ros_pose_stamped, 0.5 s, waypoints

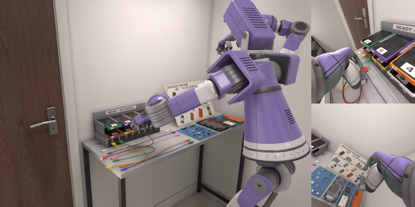R 400 -274 1332, 0 0 -100, 100 0 0, 11, tips 17 28 106, 17 66 108, 6 43 74, -10 40 66. L 495 320 942, 34 -10 -94, -23 -97 2, 4, tips 18 -33 107, 18 -59 109, 7 -45 63, -10 -42 56. Base. Camera -479 1000 1428, 74 -61 -27, -63 -77 1
right_pose: {position: {x: 0.3996, y: -0.2737, z: 1.3315}, orientation: {x: 0.706, y: 0.708, z: 0.000, w: 0.000}}
right_gripper: {position: 0.0115}
right_thumb: {thumb_x: 0.0174, thumb_y: 0.0282, thumb_z: 0.1065}
right_index: {index_x: 0.0173, index_y: 0.0662, index_z: 0.1075}
right_middle: {middle_x: 0.0062, middle_y: 0.0432, middle_z: 0.0741}
right_ring: {ring_x: -0.0100, ring_y: 0.0403, ring_z: 0.0659}
left_pose: {position: {x: 0.4946, y: 0.3199, z: 0.9419}, orientation: {x: 0.977, y: -0.115, z: 0.175, w: 0.030}}
left_gripper: {position: 0.0042}
left_thumb: {thumb_x: 0.0178, thumb_y: -0.0326, thumb_z: 0.1066}
left_index: {index_x: 0.0180, index_y: -0.0591, index_z: 0.1088}
left_middle: {middle_x: 0.0067, middle_y: -0.0445, middle_z: 0.0631}
left_ring: {ring_x: -0.0098, ring_y: -0.0423, ring_z: 0.0563}
base: {forward: 0.0000, left: 0.0000, turn_left: 0.000}

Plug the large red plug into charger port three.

right_pose: {position: {x: 0.4004, y: -0.2737, z: 1.3318}, orientation: {x: 0.707, y: 0.707, z: 0.000, w: 0.000}}
right_gripper: {position: 0.0108}
right_thumb: {thumb_x: 0.0169, thumb_y: 0.0282, thumb_z: 0.1053}
right_index: {index_x: 0.0172, index_y: 0.0663, index_z: 0.1076}
right_middle: {middle_x: 0.0057, middle_y: 0.0435, middle_z: 0.0740}
right_ring: {ring_x: -0.0101, ring_y: 0.0401, ring_z: 0.0666}
left_pose: {position: {x: 0.5239, y: 0.3527, z: 0.8779}, orientation: {x: 0.984, y: -0.010, z: 0.177, w: 0.009}}
left_gripper: {position: 0.0000}
left_thumb: {thumb_x: 0.0180, thumb_y: -0.0402, thumb_z: 0.1032}
left_index: {index_x: 0.0194, index_y: -0.0501, index_z: 0.1040}
left_middle: {middle_x: 0.0068, middle_y: -0.0446, middle_z: 0.0630}
left_ring: {ring_x: -0.0098, ring_y: -0.0424, ring_z: 0.0563}
base: {forward: 0.0002, left: -0.0001, turn_left: 0.000}
